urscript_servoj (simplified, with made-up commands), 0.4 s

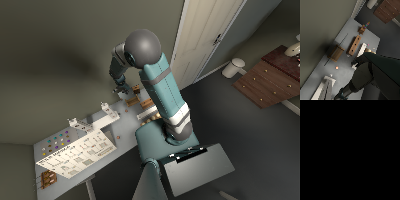R joints -28 31 112 38 118, 473 244 357, -1 60 -80, 0 -80 -60, 72, tips 15 -13 123, 15 105 124, 6 43 74. Torso joints 875. Base. Head -18 62. Camera 3 153 1028, 45 -14 -88, -31 -95 0
servoj([-0.4871, 0.5369, 1.9510, 0.6598, 2.0516])
rq_move(64)
set_thumb([0.015, -0.013, 0.123])
set_index([0.015, 0.105, 0.124])
set_middle([0.006, 0.043, 0.074])
set_torso([0.875])
set_base([0.000, 0.000, 0.0000])
set_head([-0.3118, 1.0823])

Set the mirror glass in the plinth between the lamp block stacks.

servoj([-0.4872, 0.5326, 1.9567, 0.6567, 2.0517])
set_middle([0.006, 0.044, 0.075])
set_base([0.040, 0.002, 0.1001])
